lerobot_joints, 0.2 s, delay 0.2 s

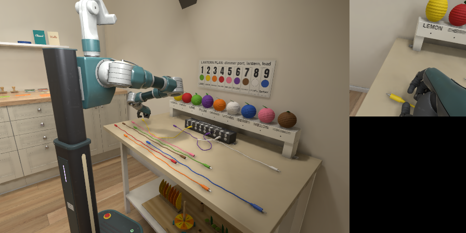R joints 77 18 -110 110 -156 82 -33, 506 82 34, 24 39 -89, 86 -51 1, 9, tips 17 29 106, 18 64 108, 6 43 74, -10 40 66, -22 39 60. Torso joints 704. Base. Camera -526 -763 442, 84 47 -29, 49 -87 2
{"j1.pos": 77.4, "j2.pos": 18.1, "j3.pos": -110.1, "j4.pos": 109.8, "j5.pos": -155.5, "j6.pos": 82.3, "j7.pos": -32.7, "grip.pos": 10, "thumb_x.pos": 17.4, "thumb_y.pos": 29.5, "thumb_z.pos": 106.5, "index_x.pos": 17.8, "index_y.pos": 64.3, "index_z.pos": 108.0, "middle_x.pos": 6.2, "middle_y.pos": 43.4, "middle_z.pos": 73.9, "ring_x.pos": -9.8, "ring_y.pos": 40.1, "ring_z.pos": 65.9, "little_x.pos": -21.5, "little_y.pos": 39.3, "little_z.pos": 59.7, "t1.pos": 704.2, "forward.pos": 0.0, "left.pos": 0.0, "turn_left.pos": 0.0}

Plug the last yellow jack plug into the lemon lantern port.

{"j1.pos": 73.7, "j2.pos": 13.6, "j3.pos": -110.6, "j4.pos": 100.6, "j5.pos": -156.7, "j6.pos": 80.2, "j7.pos": -31.3, "grip.pos": 10, "thumb_x.pos": 17.4, "thumb_y.pos": 29.3, "thumb_z.pos": 106.6, "index_x.pos": 17.8, "index_y.pos": 64.4, "index_z.pos": 108.0, "middle_x.pos": 6.2, "middle_y.pos": 43.5, "middle_z.pos": 74.1, "ring_x.pos": -9.8, "ring_y.pos": 40.2, "ring_z.pos": 66.0, "little_x.pos": -21.4, "little_y.pos": 39.3, "little_z.pos": 59.8, "t1.pos": 704.2, "forward.pos": 0.1, "left.pos": 0.1, "turn_left.pos": 0.0}
